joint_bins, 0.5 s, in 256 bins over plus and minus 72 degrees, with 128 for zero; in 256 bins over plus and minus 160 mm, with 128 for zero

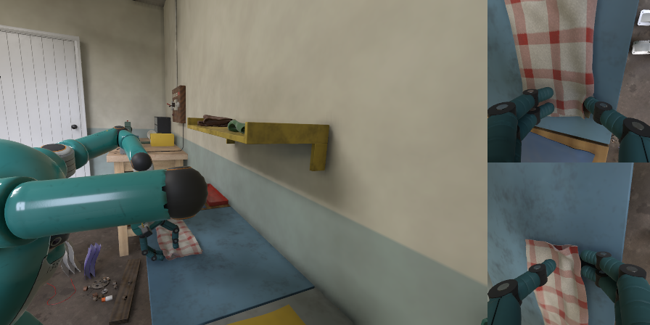R joints 121 46 -86 136 64 -92 -61, 414 -38 27, 46 0 -89, -89 1 -46, 32, tips 0 -26 146, 12 24 146, -12 24 146. L joints 116 87 -87 141 -103 74 -98, 419 216 26, 26 0 -97, -97 3 -26, 40, tips 0 29 145, 12 -28 147, -12 -27 147. Torso joints 339. Base. Camera 335 -725 427, 42 89 -18, 91 -42 4

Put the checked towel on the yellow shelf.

127 145 142 118 159 131 130 83 128 129 128 128 128 128 128 127 128 134 115 135 118 142 137 163 106 128 124 129 128 128 128 128 128 128 128 128 128 128
